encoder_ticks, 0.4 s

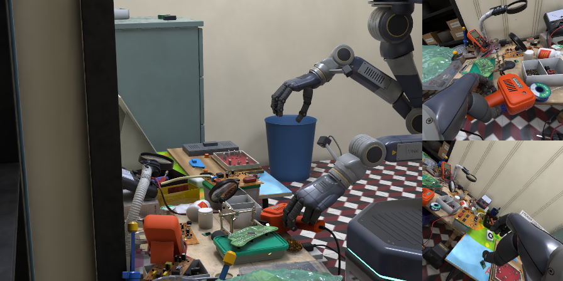R joints 5 -17 25 140 37 -73 -27, 369 -247 535, 34 5 -94, 93 13 34, 50, tips 15 15 124, 21 79 125, 4 79 125, -12 80 122, -28 82 109. L joints 62 -12 -60 98 -8 -44 30, 490 143 353, 25 -32 -91, -89 -44 -9, 28, tips 16 -25 124, 23 -73 125, 6 -62 125, -10 -42 56, -22 -41 51. Torso joints 170. Base. Camera 1025 1547 903, -22 -95 -23, -97 23 -2
2101,1849,2334,3636,2464,1221,1737,50,15,15,124,21,79,125,4,79,125,-12,80,122,-28,82,109,2754,1910,1363,3157,1953,1553,2386,28,16,-25,124,23,-73,125,6,-62,125,-10,-42,56,-22,-41,51,170,0,0,2048

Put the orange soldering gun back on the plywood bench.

2101,1848,2334,3636,2463,1222,1736,50,15,14,124,21,79,125,4,78,125,-12,80,122,-27,82,109,2754,1860,1379,3255,1980,1432,2386,13,17,-56,113,22,-61,122,5,-48,119,-11,-42,56,-21,-41,51,170,0,0,2048
